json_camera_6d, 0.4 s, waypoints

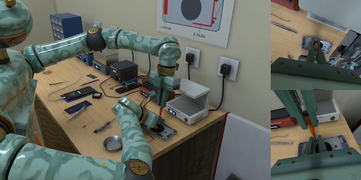R 95 119 877, 62 25 75, 67 32 -66, 16. L 102 52 850, -8 92 37, 68 32 -66, 10. Base. Camera 529, -2 -89 -46
{"right": {"position": [0.095, 0.119, 0.877], "rotation": [0.406, -0.913, -0.028, 0.675, 0.321, -0.665], "gripper": 0.016}, "left": {"position": [0.102, 0.052, 0.850], "rotation": [0.730, -0.202, 0.653, 0.679, 0.324, -0.659], "gripper": 0.010}, "base": [0.000, 0.000, 0.000]}

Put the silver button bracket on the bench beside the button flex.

{"right": {"position": [0.095, 0.120, 0.878], "rotation": [0.405, -0.914, -0.029, 0.675, 0.320, -0.665], "gripper": 0.010}, "left": {"position": [0.102, 0.052, 0.851], "rotation": [0.730, -0.202, 0.653, 0.679, 0.324, -0.658], "gripper": 0.000}, "base": [0.000, 0.000, 0.000]}
